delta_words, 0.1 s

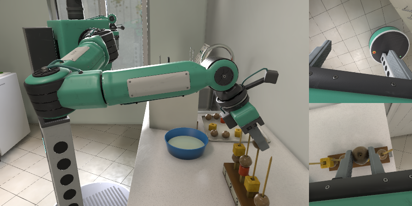R 258 281 463, 57 82 -3, -4 0 -100, 30. L -314 192 1702, 0 100 0, 55 0 -84, 110. Base. Camera 1409, 0 36 93, 100 1 0

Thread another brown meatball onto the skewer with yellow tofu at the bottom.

R down 1 open 10 L right 0 B500500500
